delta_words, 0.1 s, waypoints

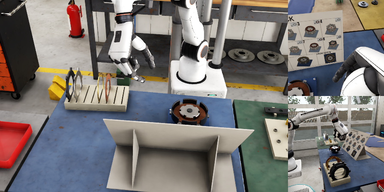R 8 615 944, 54 84 3, -54 38 -75, 30, tips 21 26 177, 22 92 179, 9 62 105, -14 57 94, -30 56 85. Base. Camera 850, 0 61 79, 100 -1 0

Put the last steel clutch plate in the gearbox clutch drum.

R left 51 down 1 away 13 tipaway 4 cw 8 tipleft 6 close 18t500516500i500494500m500499501r500500500l501499501 B500500500
